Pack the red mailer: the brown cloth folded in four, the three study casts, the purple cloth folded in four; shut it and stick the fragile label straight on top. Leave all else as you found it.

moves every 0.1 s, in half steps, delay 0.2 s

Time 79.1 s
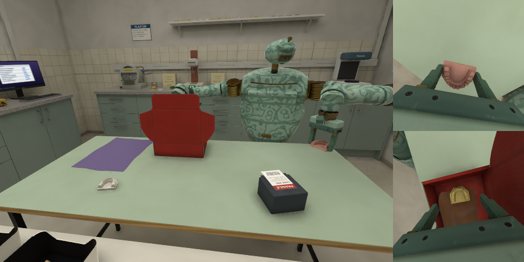C520 R495590502526597496486500401097e485552574 L637590445500600499455501589071e707537458

L506474598502510500500
L504480574502506500500
L502486550
L500492526
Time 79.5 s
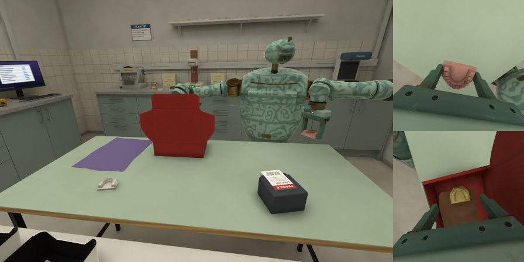C520 R495590502525597496486500401097e485552574 L638585466500600499462501593071e710532459

hold
hold
hold
R508498501500504500500
R516498505502510502500
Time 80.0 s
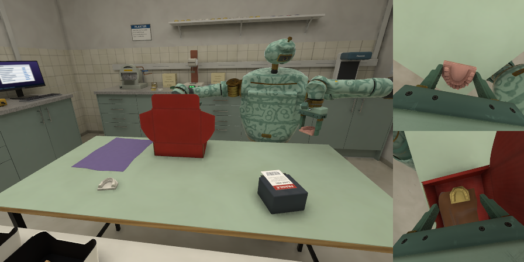C520 R495590502525597496486500401097e485552574 L638584470500600500462500593071e709530460

R529496508502520504500
R539492509502526506500
R547492510502530506500
R549492512503532508500
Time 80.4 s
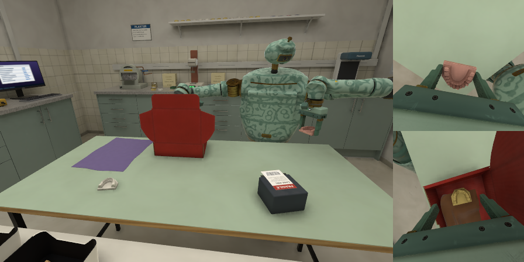C520 R497590502524597496481500402097e485551576 L638584470500600500462500593071e709530460

R551494512503532508500
R551492512502534506500
R551492512504534506500
R551492510506534505500
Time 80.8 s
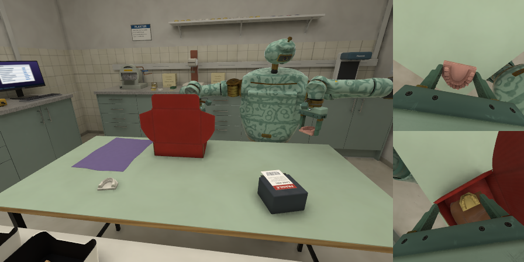C520 R508588505516598492457500410097e485549578 L638584470500600500462500593071e709530460

R553492508506534505500
R553494508506532505500
R553492508506532505500
R553492506506534504500
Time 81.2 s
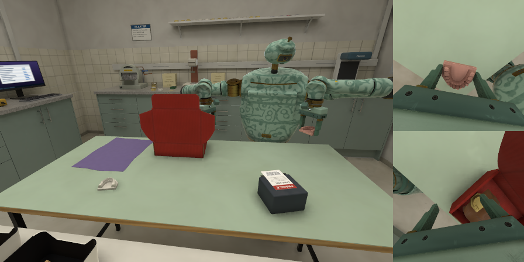C520 R518587507510599492438500422097e485548575 L638584470500600500462500593071e709530460

R559492505506534504500
R563492507508534503500
R567490507508532503500
R567490507506528502500
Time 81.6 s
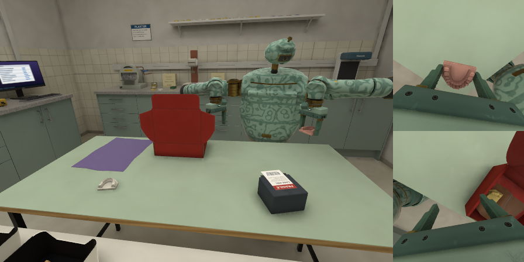C520 R531586508503600495419500442097e486546566 L638584470500600500462500593071e709530460

R555494506504522502500
R535496505504514500500
R516496503502506500500
R506498502
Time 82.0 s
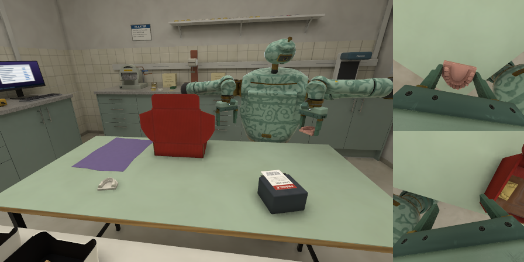C520 R544584509500600499408499460097e488541554 L638584470500600500462500593071e709530460

hold
hold
hold
B500498501
